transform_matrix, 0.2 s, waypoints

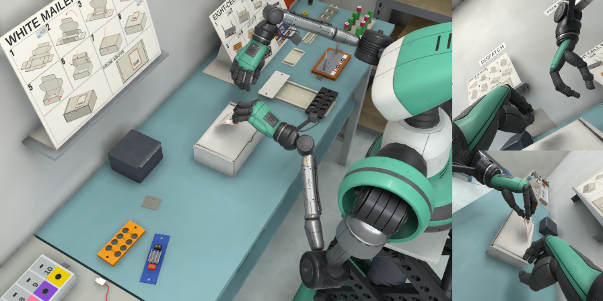R 557 -164 992, 6 -1 -100, 16 99 0, 22, tips 15 29 124, 21 65 125, 4 66 126, -12 66 121, -27 68 109. L 515 -25 1007, 86 -10 -50, -50 0 -86, 0, tips 15 -40 124, 22 -50 126, 4 -53 124, -13 -48 121, -28 -48 109. Base. Camera 10 925 2062, 33 -57 -75, -87 -50 -1
right matrix: -0.985 0.162 0.057 0.557 0.162 0.987 -0.007 -0.164 -0.058 0.002 -0.998 0.992; gripper: 0.022; thumb: 0.015 0.029 0.124; index: 0.021 0.065 0.125; middle: 0.004 0.066 0.126; ring: -0.012 0.066 0.121; little: -0.027 0.068 0.109
left matrix: -0.085 -0.505 0.859 0.515 -0.995 -0.004 -0.101 -0.025 0.055 -0.863 -0.502 1.007; gripper: 0.000; thumb: 0.015 -0.040 0.124; index: 0.022 -0.050 0.126; middle: 0.004 -0.053 0.124; ring: -0.013 -0.048 0.121; little: -0.028 -0.048 0.109
base: 0.000 0.000 0.000

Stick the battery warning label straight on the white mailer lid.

right matrix: -0.994 0.084 0.065 0.558 0.084 0.996 0.002 -0.166 -0.065 0.007 -0.998 0.992; thumb: 0.015 0.028 0.124; middle: 0.004 0.065 0.125
left matrix: -0.089 -0.506 0.858 0.513 -0.994 -0.004 -0.105 -0.040 0.057 -0.863 -0.503 0.991; thumb: 0.016 -0.051 0.120; index: 0.020 -0.041 0.122; middle: 0.004 -0.048 0.122; little: -0.028 -0.049 0.109
